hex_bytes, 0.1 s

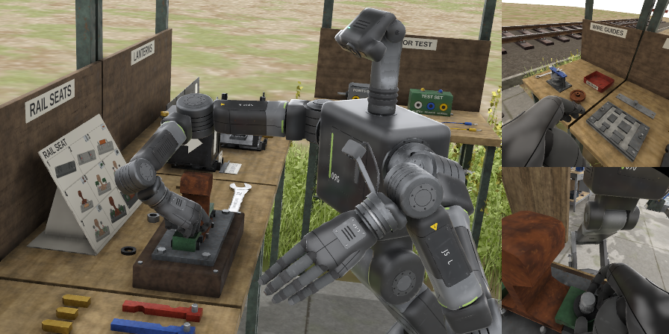R -111 685 1551, 6 88 46, 99 0 -13, 21, tips 17 22 107, 17 71 108, 7 45 63, -10 43 56, -22 41 51. L 90 475 955, -51 77 39, 60 0 80, 96, tips 15 12 123, 21 -106 124, 4 -106 125, -13 -107 122, -28 -104 102. Base. Camera 794, 2 31 95, 100 -6 0

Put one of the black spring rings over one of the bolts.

800800800800800800C998007DA80D80082680D800800800800800800800800800800800800800800800000800800800800800800800800800800800800800800800800800800
